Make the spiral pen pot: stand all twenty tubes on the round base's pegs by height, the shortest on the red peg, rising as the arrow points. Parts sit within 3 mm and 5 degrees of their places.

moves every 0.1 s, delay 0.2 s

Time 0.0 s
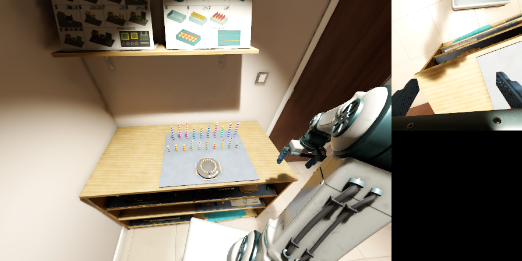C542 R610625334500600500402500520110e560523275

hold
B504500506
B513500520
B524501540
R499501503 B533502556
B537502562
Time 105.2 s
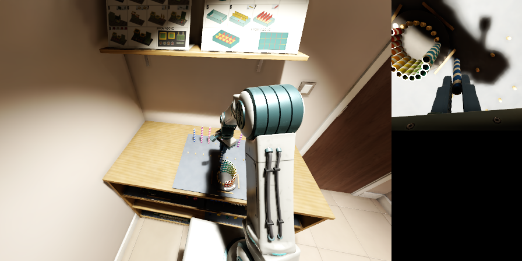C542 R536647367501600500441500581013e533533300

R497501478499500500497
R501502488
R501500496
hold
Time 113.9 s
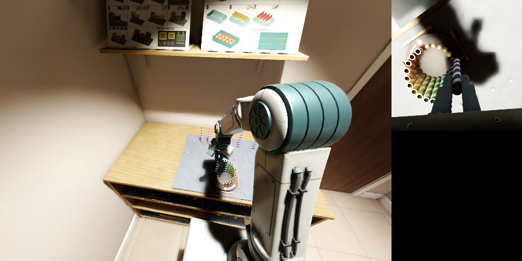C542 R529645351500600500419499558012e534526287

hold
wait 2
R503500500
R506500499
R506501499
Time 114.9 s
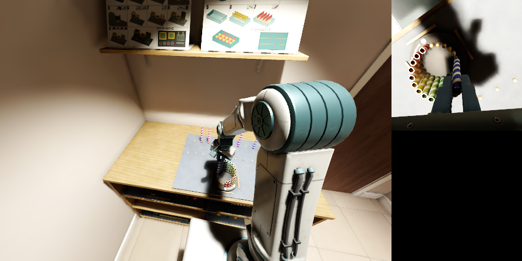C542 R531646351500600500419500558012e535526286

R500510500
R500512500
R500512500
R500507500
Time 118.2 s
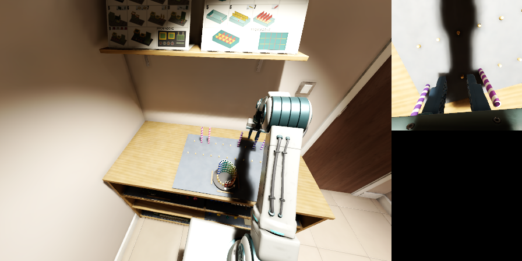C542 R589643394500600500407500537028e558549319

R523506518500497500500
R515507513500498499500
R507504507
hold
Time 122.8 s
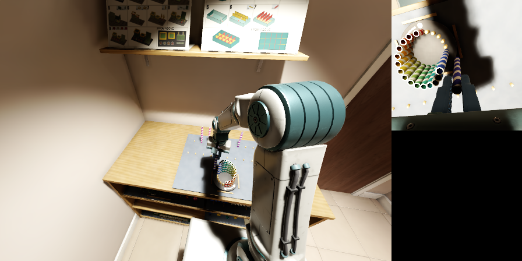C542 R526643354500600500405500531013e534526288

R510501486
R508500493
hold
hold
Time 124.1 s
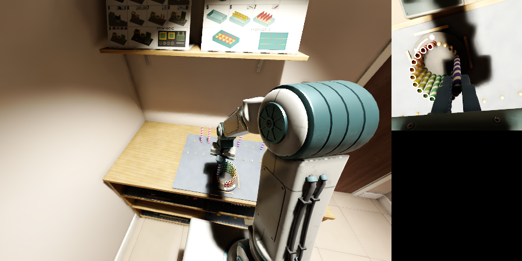C542 R531644347500600500405500531013e537524283

R500511501
R500512500
hold
R500502500
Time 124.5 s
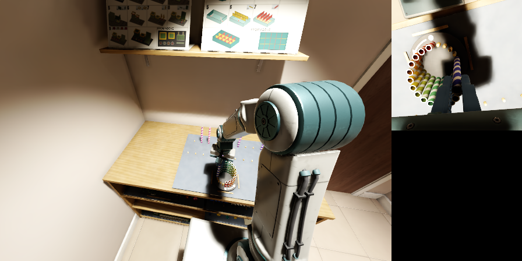C542 R531648347500600500405500531013e536525286

hold
hold
R500500500500500500510
hold
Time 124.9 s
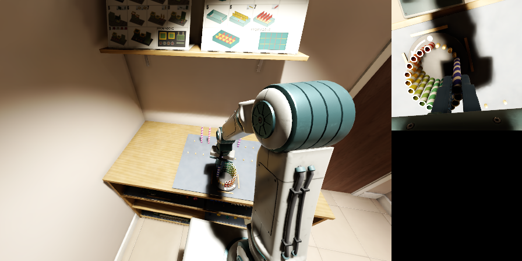C542 R531650347500600500405500531013e536526287

hold
hold
hold
hold
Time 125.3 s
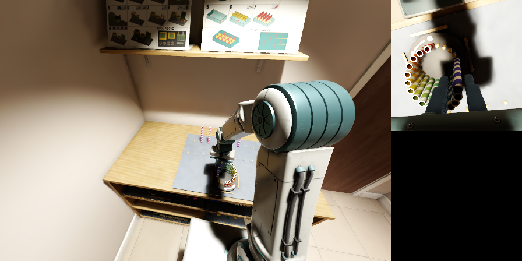C542 R531650347500600500405500531023e536526287

R500493499
R500485500
R505480503500499500500
R512481508500498500506
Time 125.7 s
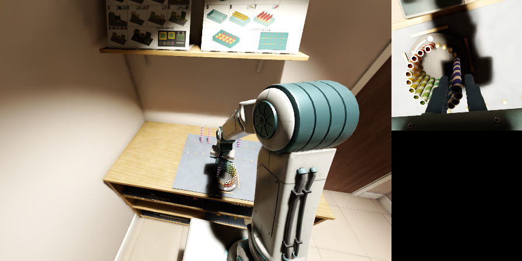C542 R531648347500600500405500531023e536526286

R521484514500497500500
R529487519500497500500
R537491524500497500500
R542493527500496500500
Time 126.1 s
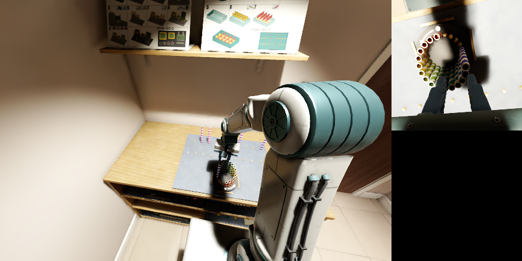C542 R537641351500600500404500528029e538524283

R545495529500495500500
R547496530500495500500
R548498530500496499500
R548500530500496499500
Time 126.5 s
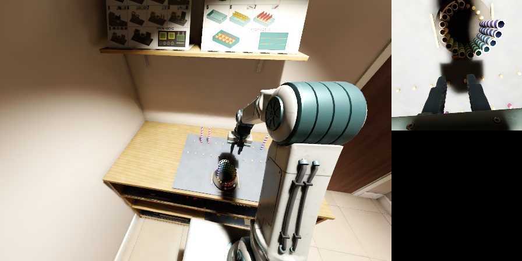C542 R555638363500600500402500522029e543527290

R548501530500496500500
R548502530500496500500
R548503530501495500500
R547503530501495500500
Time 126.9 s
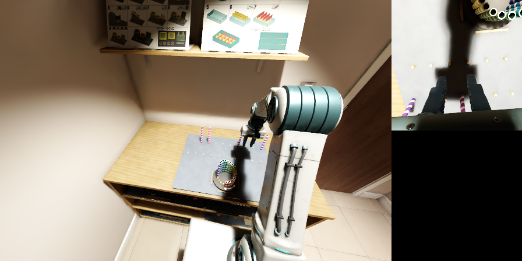C542 R575638376500600499401500515029e550533301

R548504530500496499500
R548505530500496499500
R546506529500496500500
R543507528501496500500
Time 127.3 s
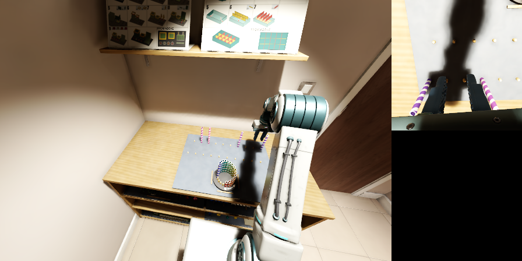C542 R595640388500600499400500509029e560543313

R538507525501496500500
R533507522501496499500
R524508517501497499500
R515508512500498500500
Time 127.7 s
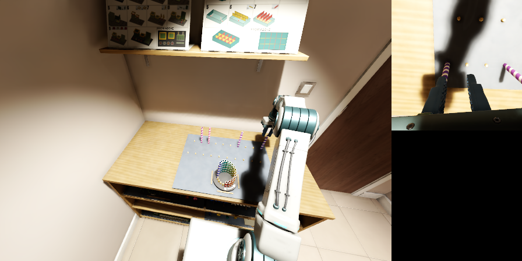C542 R612642399499600500400499502029e572558323

R507505506500499500500
hold
hold
hold
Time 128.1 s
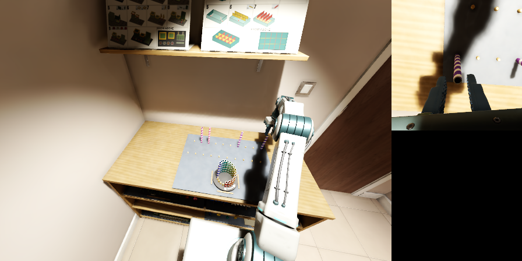C542 R618645404500600500400500500029e577568327

hold
hold
R499507500
R499514500
R499517500
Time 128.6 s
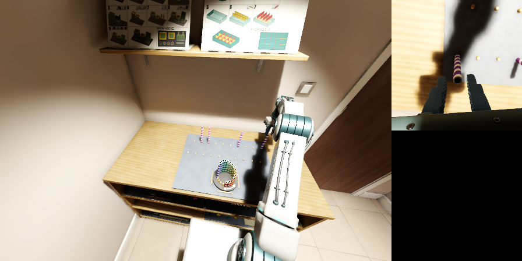C542 R618645404500600500400500500029e577567327

R500515500
hold
R500503500
hold
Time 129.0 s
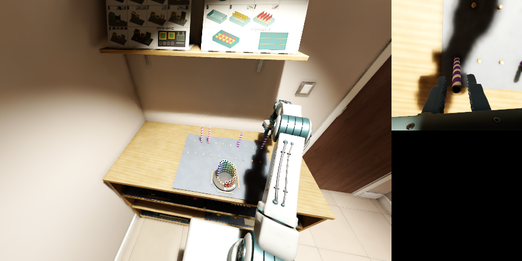C542 R618652404500600500400500500029e577569328

R500500500500500500482
hold
hold
R500500499500500500497
hold
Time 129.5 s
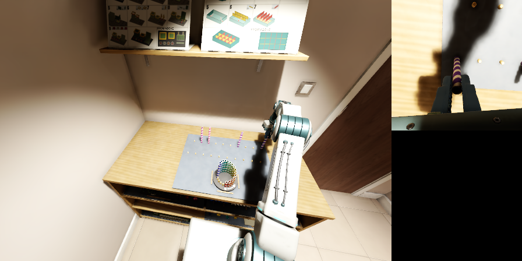C542 R618652404500600500400500500013e577570328

R500500500500500500497
hold
hold
R501490500
R499480499
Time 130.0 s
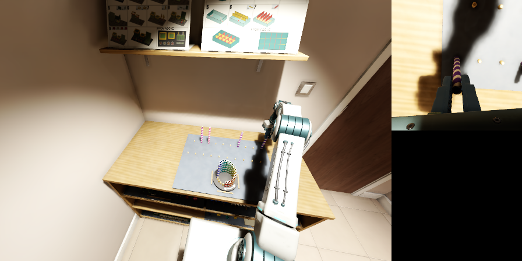C542 R618652404500600500400500500013e577569328

R490476496
R477480492e481475492
R464485488
R456488485
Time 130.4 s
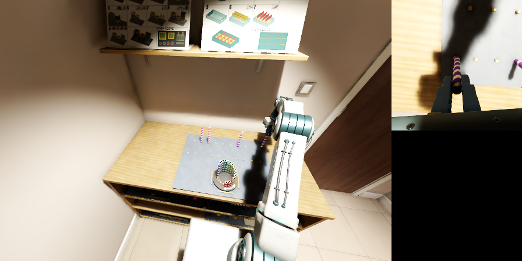C542 R615645403500600500400500500013e576566327

R451492482
R448495480
R447497480
R447498479
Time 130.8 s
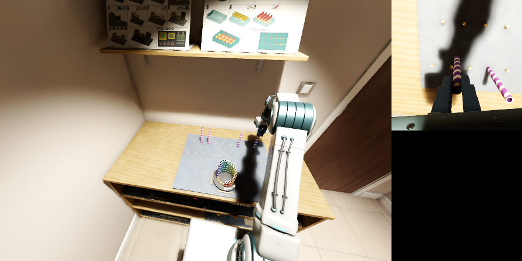C542 R597641396500600500400500500013e564552321

R448500478
R448501477
R448501477
R449501476
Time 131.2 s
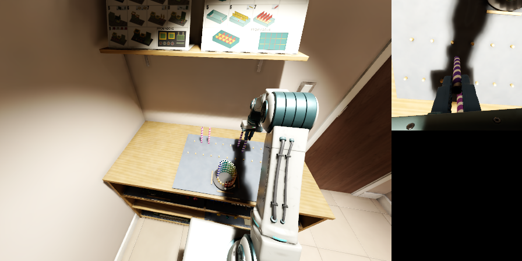C542 R574640387500600500400500500013e553541312

R450502474
R451502472
R452502471
R454502469
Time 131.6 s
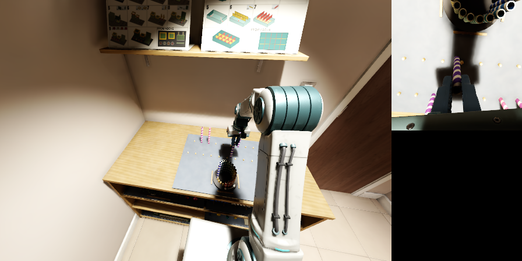C542 R553641376500600500400500500013e544534303

R456502466
R458502463
R465502461
R474501461
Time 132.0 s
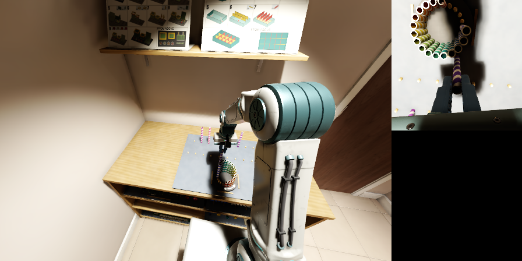C542 R533642362500600500400500500013e537529293

R487501464
R498501469
R509501479
R515501487
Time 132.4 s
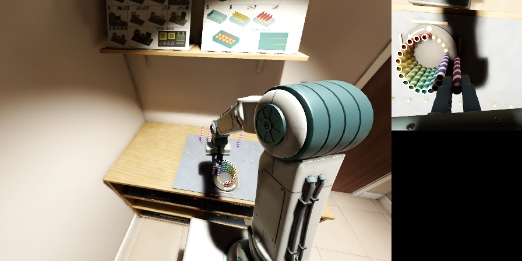C542 R524642347500600500400500500013e535524283

R512500494
R505500499
R501500500500499500500
hold
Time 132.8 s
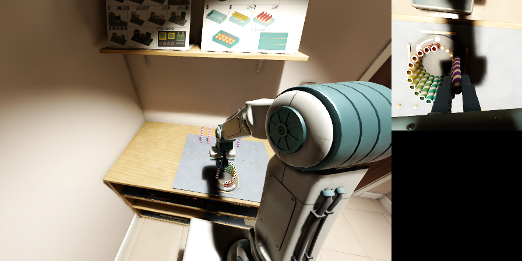C542 R529642342500600500400500500013e537523278

hold
R503500502
R505500504
R505501504
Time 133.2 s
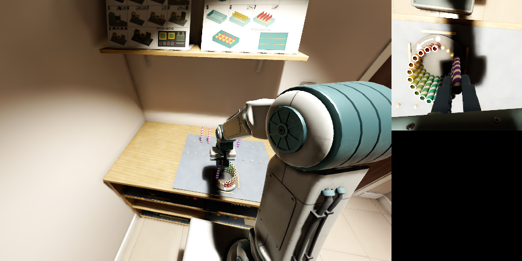C542 R529642342500600500400500499013e537523278

R504501503
R502503501
R501504500
R500507500
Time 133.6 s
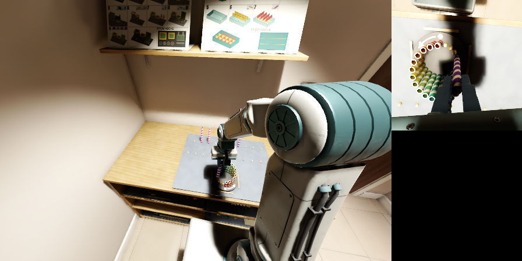C542 R531643343500600500400500500013e538523279

R500510500
R500512500
R500511500
R500507499
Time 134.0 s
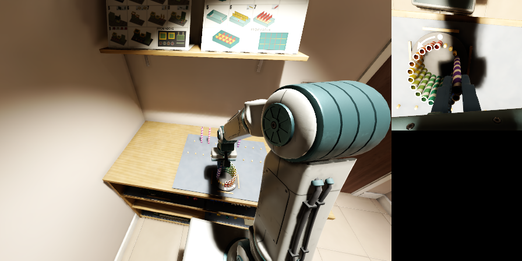C542 R531646343500600500400500500013e537524281

R500503500
hold
hold
R500500500500500500510
hold
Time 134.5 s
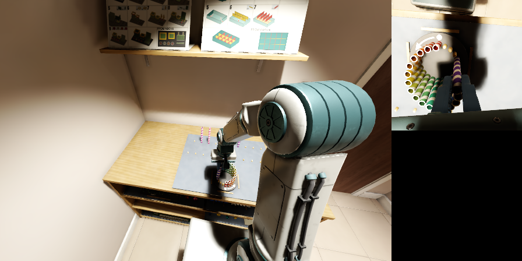C542 R531649343500600500400500500013e537524283

hold
hold
hold
hold
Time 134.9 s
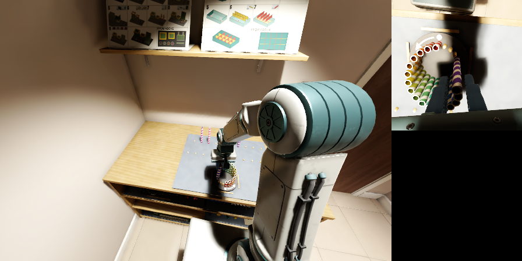C542 R531649343500600500400500500023e537524283

R500492499
R500485500
R503481504
R507482511500498500506
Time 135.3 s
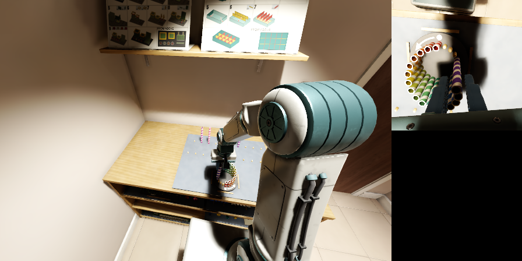C542 R531648343500600500400500500023e537524282

R514486520500497500500
R520492527500496500500
R525496535500495500500
R528499541500494500500
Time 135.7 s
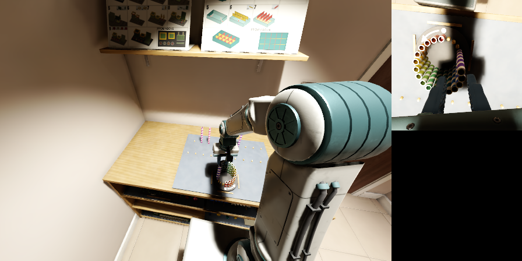C542 R534640348500600500400500497029e538523280

R531501544500494500500
R533502545500494500500
R533502546500494500500
R533502546501495500500
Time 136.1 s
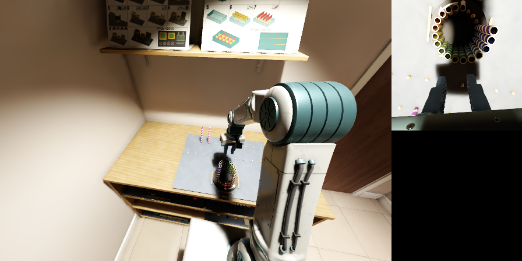C542 R545640364500600500401500489029e541528292

R533501546501495499500
R533501546500494499500
R532502546500494500500e513529534
R532502544501495500500
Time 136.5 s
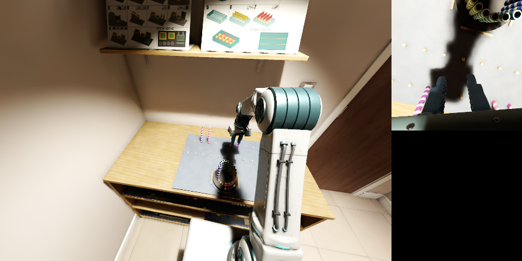C542 R559640383500600500402500481029e547537307

R529502540501495500500
R524504534501495500500
R517507526500496500500
R511507518
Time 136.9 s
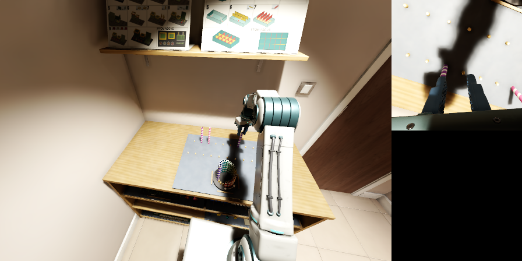C542 R572641402500600500404500473029e553550321

R505504509501499499500
hold
hold
R500500500
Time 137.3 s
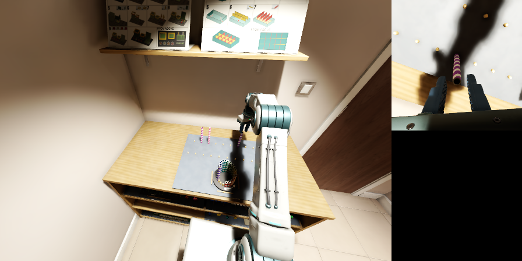C542 R578644410500600499405500469029e556559328

R500502500
R500507500
R500513500
R500516501
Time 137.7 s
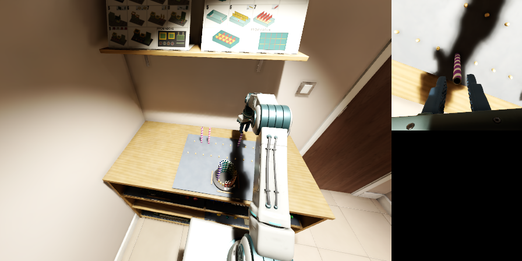C542 R578644410500600500405500469029e556558328

R500515500
R500509500
hold
hold
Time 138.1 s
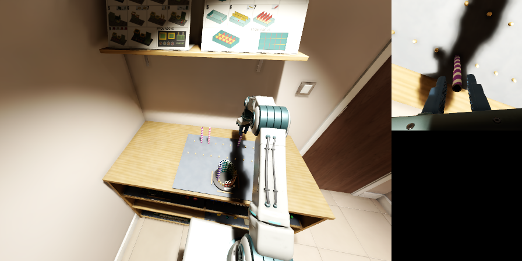C542 R578650410500600500405500469029e557560329

R500499500500500500482
hold
hold
R500500499500500500497
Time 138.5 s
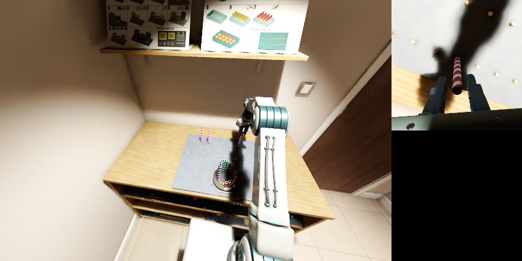C542 R578651410500600500405500469014e557561329

hold
R500500500
hold
hold
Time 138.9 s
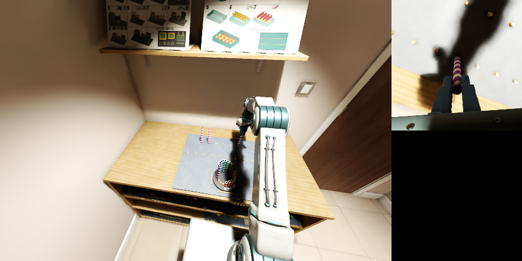C542 R578651410500600500405500469012e557561329

hold
R500490500
R499480499
R491476493
R480480484
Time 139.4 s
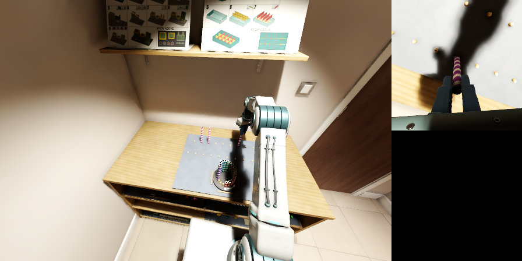C542 R577648410500600500405500469012e557560329

R470484476
R464488469
R460492465
R458494463
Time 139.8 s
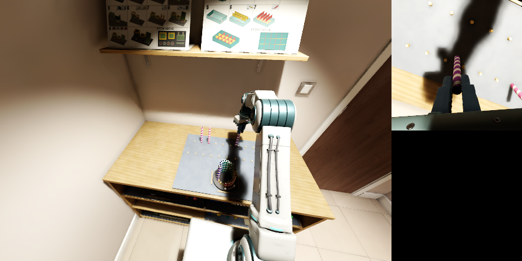C542 R568640403500600500405501469012e552551322

R458497462
R459499461
R460500460
R462500459
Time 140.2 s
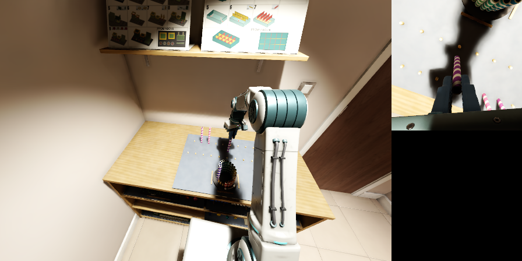C542 R551638387501600501405501469012e544539310

R464501457
R466502455
R469503452
R473503451
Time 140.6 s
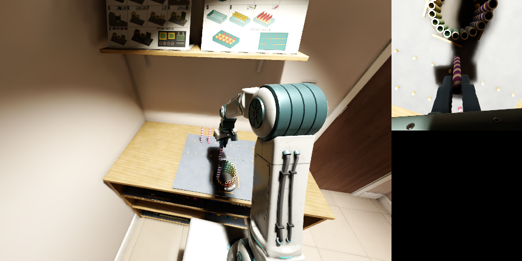C542 R535639369501600500405501469012e538530297

R480503452
R487503454
R498503461
R508503470
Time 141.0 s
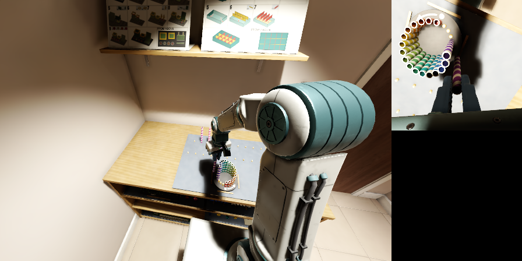C542 R525640349501600500405501469012e536524283

R516502483
R519502492
R513501498
R505500500
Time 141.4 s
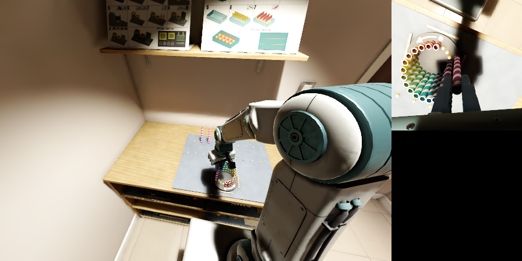C542 R529641338500600500405500469012e538521274

R501500501500499500500
R500500500
R500500500
hold
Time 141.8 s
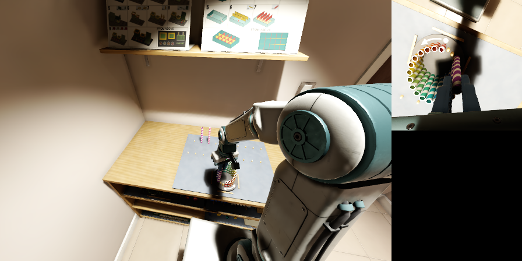C542 R531641338500600500405500469012e539521273

hold
R502500503
R504501505
R504501505
R503501504
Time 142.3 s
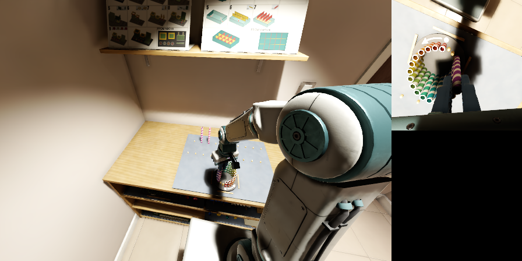C542 R531641339500600500405500468012e539521274

R501502502
R500504501
R500507500
R500510499
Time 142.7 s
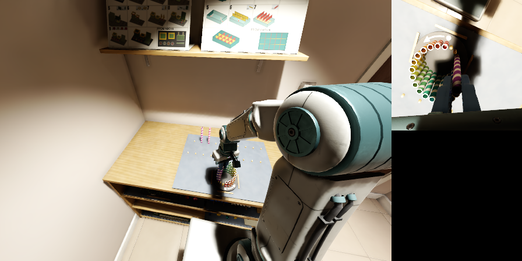C542 R532642340500600500405500469012e539522275

R500512500
R500512500
R500507500
hold
